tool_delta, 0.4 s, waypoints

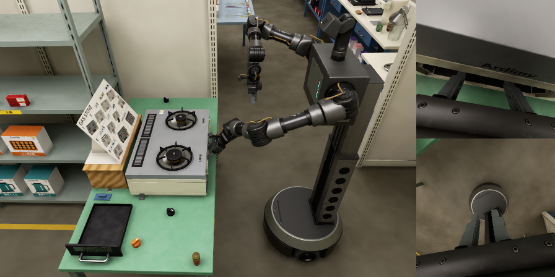R 238 1003 1501, 8 100 -4, 31 1 95, 23. L -49 1212 1276, -66 75 2, 3 0 100, 70. Base. Camera 2120, -2 65 76, 100 4 0

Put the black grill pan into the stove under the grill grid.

R500500500 L482500467 B500500500
